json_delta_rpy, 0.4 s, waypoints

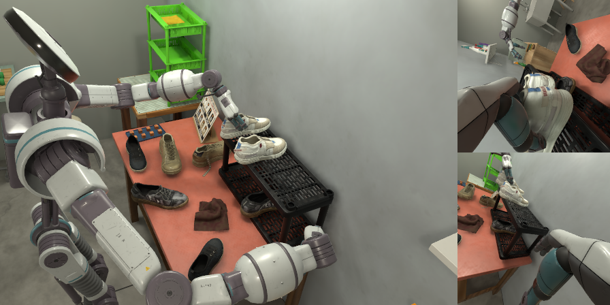R 698 -564 303, 12 13 -98, 70 69 18, 119, tips 21 -12 152, 30 128 154, 6 128 155. L 812 140 377, 58 -8 -81, 15 99 0, 47, tips 21 -10 153, 30 -79 155, 6 -77 155. Base. Camera -20 -1189 1399, 40 69 -61, 88 -46 7

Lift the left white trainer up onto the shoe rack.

{"right": {"position": {"x": -0.1, "y": 0.3, "z": -0.4}, "thumb": {"thumb_x": 0.0, "thumb_y": -0.1, "thumb_z": 0.1}, "middle": {"middle_x": 0.0, "middle_y": 0.3, "middle_z": 0.1}}, "left": {"position": {"x": 14.9, "y": 3.3, "z": -35.8}, "rotation": {"roll": -0.2, "pitch": -2.2, "yaw": -2.0}, "grip": 0.27, "thumb": {"thumb_x": 0.8, "thumb_y": -33.5, "thumb_z": -4.5}, "index": {"index_x": -0.3, "index_y": 20.2, "index_z": -6.7}, "middle": {"middle_x": 0.8, "middle_y": 10.3, "middle_z": -4.6}}, "base": {"forward": 0.0, "left": 0.1, "turn_left": 0.0}}
